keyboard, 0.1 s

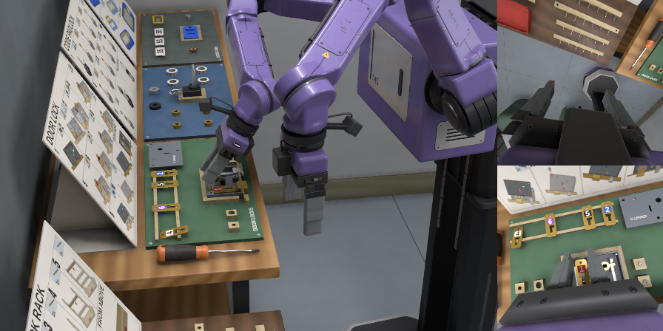R -100 941 1547, -54 84 -6, -11 0 99, 30. L 76 750 1115, 0 100 0, -27 0 96, 94. Base. Camera 993, -1 51 86, 100 1 0

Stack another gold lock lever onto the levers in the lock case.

R> a22 r1 w4
